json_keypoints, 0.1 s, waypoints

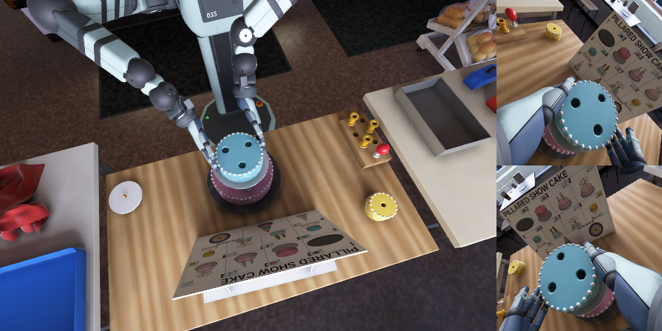R 574 -106 226, 18 90 -40, 68 -41 -61, 22, tips 46 87 63, 22 118 84, 4 127 88, -15 122 82. L 574 -71 228, 55 -74 -38, -45 -65 62, 24, tips 46 -87 63, 23 -119 83, 3 -127 87, -15 -120 84. Base. Camera 912 -107 799, -40 6 -91, 27 96 -5
{"right": {"points": [552.3, -213.9, 273.7, 559.3, -97.5, 238.5, 588.3, -114.7, 212.8], "thumb": [46.3, 87.4, 62.7], "index": [22.3, 118.2, 83.5], "middle": [3.8, 126.6, 88.1], "ring": [-14.7, 121.9, 81.5]}, "left": {"points": [507.9, 18.4, 274.3, 563.8, -85.0, 241.8, 583.3, -56.7, 214.9], "thumb": [46.4, -87.0, 62.5], "index": [22.7, -119.4, 83.1], "middle": [3.4, -127.1, 87.3], "ring": [-14.5, -120.1, 83.8]}, "base": [0.0, 0.0, 0.000]}

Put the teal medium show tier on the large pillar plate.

{"right": {"points": [559.9, -239.3, 270.7, 565.5, -122.4, 236.5, 594.6, -139.0, 210.8], "thumb": [46.4, 87.4, 62.7], "index": [22.9, 117.8, 84.6], "middle": [3.7, 127.7, 87.0], "ring": [-14.5, 121.2, 82.4]}, "left": {"points": [506.0, 44.1, 271.6, 561.4, -59.8, 240.1, 580.7, -33.0, 213.9], "thumb": [46.5, -87.0, 62.6], "index": [22.6, -119.9, 82.0], "middle": [3.4, -127.8, 87.2], "ring": [-14.1, -120.4, 83.6]}, "base": [0.1, -0.1, 0.000]}
